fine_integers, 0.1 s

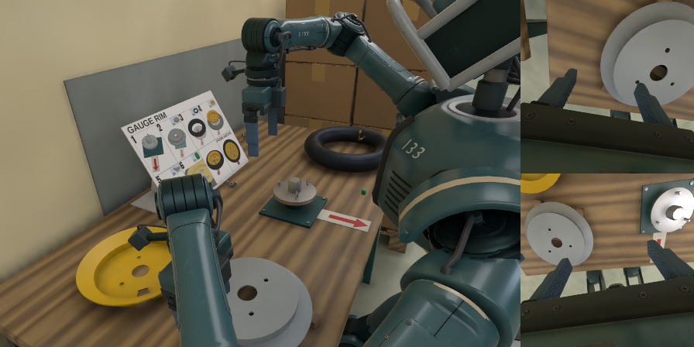R 403 -63 301, 0 1 -100, -2 -100 -1, 110. L 389 259 148, 0 -6 -100, -13 -99 6, 84. Base. Camera 178 569 584, 31 -82 -48, -94 -34 -2
40339,-6336,30134,-31325,319,20,11000,38864,25947,14823,30787,-2061,12,8424,0,0,0

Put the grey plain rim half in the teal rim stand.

39593,-4878,26268,-31227,577,-63,7700,38863,25950,13737,30777,-2063,21,7474,-25,-22,0
